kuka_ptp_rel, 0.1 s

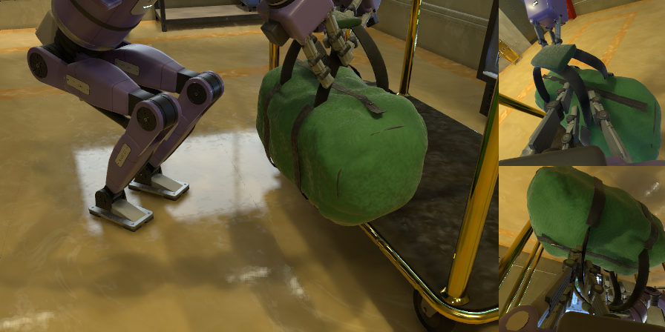R joints 104 99 -54 101 -60 57 -38, 726 -237 639, 29 56 -78, -88 48 2, 12. L joints 87 51 -19 106 95 -71 -45, 673 -51 641, 3 -86 -51, -98 7 -18, 25. Torso joints 3. Camera 1001 -1029 878, -43 77 -47, 88 48 -1

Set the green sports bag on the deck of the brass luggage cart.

R: PTP_REL {A1 1.14, A2 -3.20, A3 -0.19, A4 -1.14, A5 -2.72, A6 0.27, A7 2.31}
R: GRIP(0.0)
L: PTP_REL {A1 -0.43, A2 0.73, A3 1.15, A4 -2.41, A5 1.65, A6 -1.17, A7 -2.92}
L: GRIP(0.0)
